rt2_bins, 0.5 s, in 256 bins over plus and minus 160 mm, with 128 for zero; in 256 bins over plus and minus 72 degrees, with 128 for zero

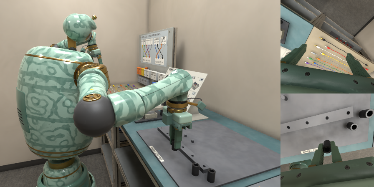R 237 -523 77, 0 -1 -100, -35 -94 0, 19. L 378 299 273, 21 0 -98, -1 100 0, 110. Base. Camera -215 -864 388, 63 74 -24, 76 -65 0

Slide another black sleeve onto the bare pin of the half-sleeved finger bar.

0 188 193 145 128 128 128 255 128 128 128 128 128 128 0 128 128 128
